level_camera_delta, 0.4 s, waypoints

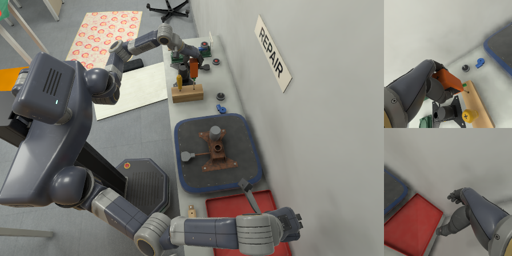R 220 663 58, 0 100 0, 97 0 24, 88, tips 15 -4 124, 21 99 126, 4 99 125, -12 99 122, -28 99 105. L -10 788 813, 4 100 -2, -98 4 -21, 36, tips 11 -24 123, 21 -74 125, 4 -76 126, -12 -67 122, -27 -87 110. Base. Camera 1039, -2 87 49, 100 2 0

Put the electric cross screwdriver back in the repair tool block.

R500500500500500500499t500500500m500500500r500500500l500500500 L500528500500500500485t506463485i499524493m500515496r500500500l500499500
